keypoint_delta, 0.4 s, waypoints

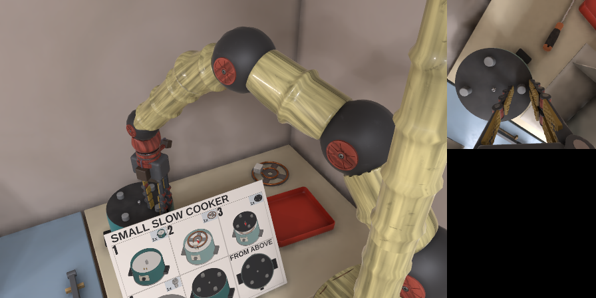R -220 824 858, 0 100 0, 91 0 -42, 38. Base. Camera 976, -2 59 80, 100 4 0

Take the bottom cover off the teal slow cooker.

R499500500535499484466499516 B500500500
